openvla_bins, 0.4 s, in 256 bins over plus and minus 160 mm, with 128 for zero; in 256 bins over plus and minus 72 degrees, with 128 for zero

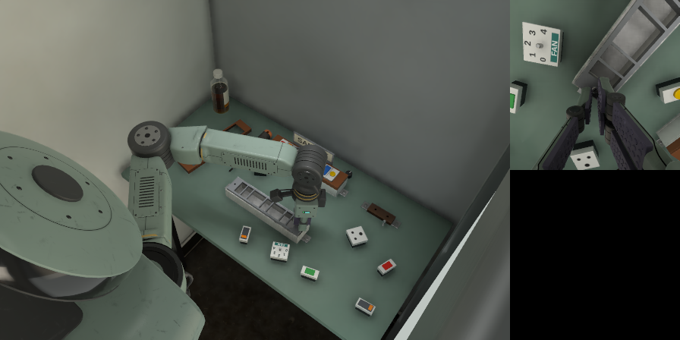R 123 137 1238, 1 60 80, 2 -80 60, 7. Base. Camera 1130, -1 -60 -80

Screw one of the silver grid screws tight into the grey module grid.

128 128 127 128 134 136 46 128 128 128
